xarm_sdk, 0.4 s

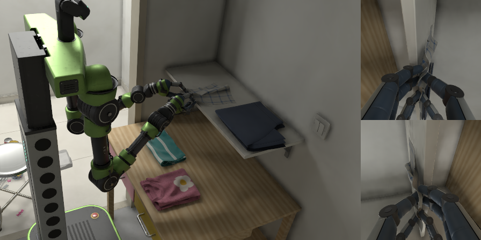R 608 -43 1092, 92 32 -23, -21 -9 -97, 0, tips 0 -4 146, 12 3 147, -12 4 147. L 609 36 1094, 91 -33 -24, 22 -10 97, 0, tips 0 6 146, 12 -5 147, -12 -4 147. Base. Camera -274 -1381 2104, 43 69 -58, 88 -46 10
right.set_servo_cartesian([607.8, -42.7, 1092.3, -103.3, -1.1, -70.5])
right.set_gripper_position(0)
right.move_thumb(0.0, -4.3, 145.6)
right.move_index(11.5, 3.1, 147.4)
right.move_middle(-11.5, 4.1, 146.7)
left.set_servo_cartesian([609.2, 36.3, 1094.5, 103.7, -0.9, 70.1])
left.set_gripper_position(0)
left.move_thumb(0.0, 6.2, 145.9)
left.move_index(11.5, -4.8, 147.4)
left.move_middle(-11.5, -4.1, 146.7)
base.move(0.0, 0.0, 0.0)

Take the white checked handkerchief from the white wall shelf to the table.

right.set_servo_cartesian([615.6, -45.5, 1129.4, -102.0, -2.2, -70.9])
right.move_thumb(0.0, 19.9, 130.6)
right.move_index(11.5, -17.3, 136.1)
right.move_middle(-11.5, -15.5, 136.2)
left.set_servo_cartesian([617.1, 47.0, 1128.8, 102.7, -2.2, 71.2])
left.move_thumb(0.0, -18.9, 131.0)
left.move_index(11.5, 15.4, 136.4)
left.move_middle(-11.5, 14.6, 136.7)
base.move(0.1, 0.0, 0.0)
